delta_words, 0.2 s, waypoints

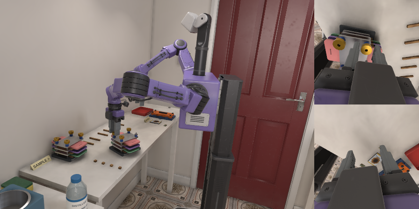R -92 398 1456, 0 100 0, -50 0 87, 60. L -190 460 1086, 0 100 0, -73 0 68, 34. Base. Camera 566, 2 27 96, 100 -6 0

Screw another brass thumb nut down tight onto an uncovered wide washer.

R right 0 tipaway 0 L right 0 cw 24 close 14 B500500500
